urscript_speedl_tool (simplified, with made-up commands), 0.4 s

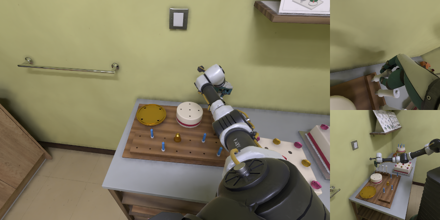R 303 578 709, 3 100 2, 79 -3 61, 9, tips 15 33 124, 24 56 125, 6 57 125, -10 41 63, -21 40 57. Base. Head -41 44. Camera 717, 0 70 72, 100 0 0

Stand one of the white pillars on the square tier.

speedl(in_tool([-0.002, -0.001, -0.166, 0.00, 0.00, 0.04]), a=5)
rq_move(255)
set_thumb([0.000, 0.000, 0.000])
set_index([0.000, 0.000, 0.000])
set_middle([0.001, -0.001, -0.003])
set_ring([0.000, 0.000, -0.008])
set_little([-0.001, 0.000, -0.007])
set_base([0.000, 0.000, 0.000])
set_head([0.00, 0.00])
